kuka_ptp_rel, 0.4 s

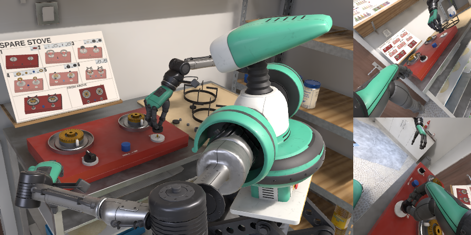R joints 107 61 -90 125 98 -55 -7, 432 -80 126, 2 -1 -100, 35 94 0, 7, tips 15 35 124, 23 57 125, 6 57 125, -10 43 56, -22 42 51. L joints 55 99 -53 99 155 -53 -81, 478 382 120, 23 -32 -92, -52 76 -39, 90, tips 15 6 125, 21 -99 126, 4 -99 125, -12 -100 122, -28 -99 104. Torso joints 179. Base. Camera -115 938 729, 38 -81 -44, -89 -44 5

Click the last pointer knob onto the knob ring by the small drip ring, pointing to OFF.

R: PTP_REL {A1 0.61, A2 -0.18, A3 -1.55, A4 0.07, A5 -0.48, A6 1.01, A7 0.55}
R: GRIP(0.0)
L: PTP_REL {A1 -0.03, A2 -0.08, A3 -0.03, A4 -0.14, A5 0.02, A6 -0.06, A7 -0.07}
